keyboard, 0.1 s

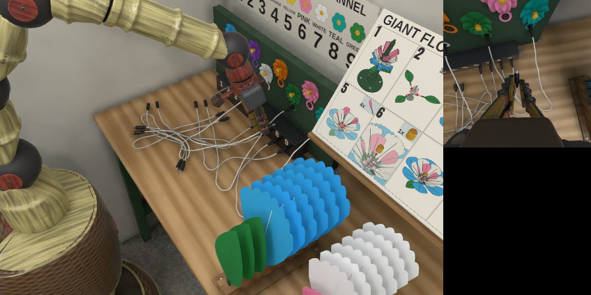R 85 749 826, 29 95 12, 39 0 -92, 10. Camera 919, -3 71 71, 100 4 0

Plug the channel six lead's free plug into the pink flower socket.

> d21 r2 w10 q3 l1 x10
